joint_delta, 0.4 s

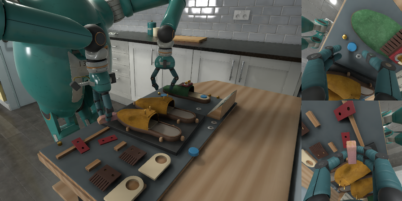R joints 90 61 -87 128 -99 73 112, 355 -142 890, 6 2 -100, -91 42 -4, 16, tips 0 -17 144, 12 17 146, -12 17 146. L joints 106 73 -116 130 -96 55 106, 338 232 867, -1 -1 -100, 86 51 -1, 50, tips 0 34 145, 12 -33 146, -12 -33 146. Torso joints 476. Base. Camera 778 -489 1192, -53 73 -43, 81 58 0

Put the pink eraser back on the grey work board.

R438634513468527477636485t500521490i500481492m500481492 L500500500500500500500501t500500500i500500500m500500500 B500500500
